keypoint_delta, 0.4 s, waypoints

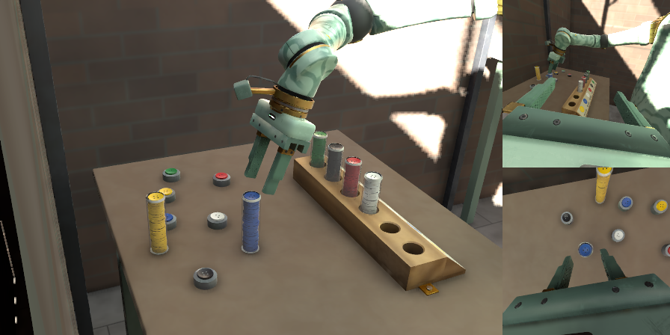R 25 425 771, -33 93 -17, -47 0 88, 52. L 435 293 572, -59 7 80, 80 10 59, 110. Base. Camera 562, 1 46 89, 100 -2 0

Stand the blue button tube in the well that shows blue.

R479557489500500499500500499 L500500500
